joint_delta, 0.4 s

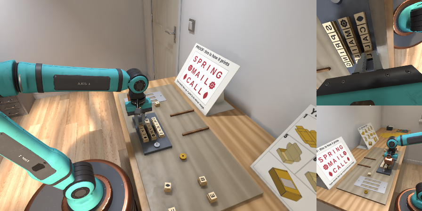R joints -20 -24 129 0 75 -83, 381 120 875, 0 0 -100, -97 -24 0, 19. Camera 424 -503 1419, 6 81 -58, 100 -9 -2

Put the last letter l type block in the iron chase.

R502501507500492498494
